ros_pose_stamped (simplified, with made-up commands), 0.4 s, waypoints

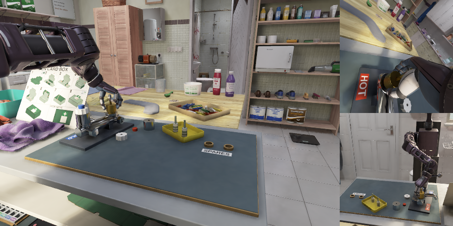R 650 -36 912, 0 0 -100, 73 -69 0, 40, tips 12 12 104, 20 65 105, 5 65 105, -8 35 50, -18 34 45. Base. Camera -88 -573 1155, 90 32 -30, 34 -94 -1
pose: {position: {x: 0.6496, y: -0.0363, z: 0.9121}, orientation: {x: 0.919, y: 0.395, z: -0.001, w: 0.001}}
gripper: {position: 0.0399}
thumb: {thumb_x: 0.0118, thumb_y: 0.0124, thumb_z: 0.1045}
index: {index_x: 0.0204, index_y: 0.0647, index_z: 0.1054}
middle: {middle_x: 0.0055, middle_y: 0.0652, middle_z: 0.1053}
ring: {ring_x: -0.0085, ring_y: 0.0352, ring_z: 0.0499}
little: {little_x: -0.0184, little_y: 0.0337, little_z: 0.0450}
base: {forward: 0.0000, left: 0.0000, turn_left: 0.000}

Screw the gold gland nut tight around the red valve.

pose: {position: {x: 0.6494, y: -0.0370, z: 0.9120}, orientation: {x: 0.783, y: 0.623, z: -0.001, w: 0.001}}
gripper: {position: 0.0509}
thumb: {thumb_x: 0.0124, thumb_y: 0.0080, thumb_z: 0.1045}
index: {index_x: 0.0204, index_y: 0.0717, index_z: 0.1054}
middle: {middle_x: 0.0055, middle_y: 0.0712, middle_z: 0.1053}
ring: {ring_x: -0.0085, ring_y: 0.0342, ring_z: 0.0539}
little: {little_x: -0.0184, little_y: 0.0337, little_z: 0.0482}
base: {forward: -0.0001, left: 0.0000, turn_left: 0.000}
